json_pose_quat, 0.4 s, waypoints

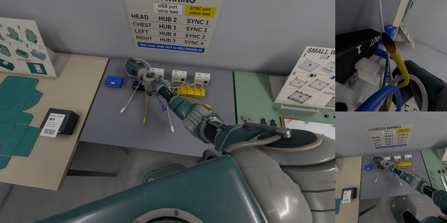R 739 -34 93, 91 -30 -29, 31 95 0, 6, tips 17 32 106, 18 62 108, 6 44 73, -10 41 63, -22 39 56. Base. Head -18 65. Camera 111 -20 741, 39 -13 -91, -31 -95 0
{"arm": {"position": [0.739, -0.034, 0.093], "rotation": [0.588, 0.128, 0.793, -0.093], "gripper": 0.006, "thumb": [0.017, 0.032, 0.106], "index": [0.018, 0.062, 0.108], "middle": [0.006, 0.044, 0.073], "ring": [-0.010, 0.041, 0.063], "little": [-0.022, 0.039, 0.056]}, "base": [0.000, 0.000, 0.000], "head": [-0.316, 1.142]}

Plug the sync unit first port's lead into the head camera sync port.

{"arm": {"position": [0.739, -0.037, 0.100], "rotation": [0.536, 0.135, 0.829, -0.086], "gripper": 0.009, "thumb": [0.018, 0.030, 0.107], "middle": [0.006, 0.044, 0.074], "ring": [-0.010, 0.040, 0.066], "little": [-0.022, 0.040, 0.058]}}
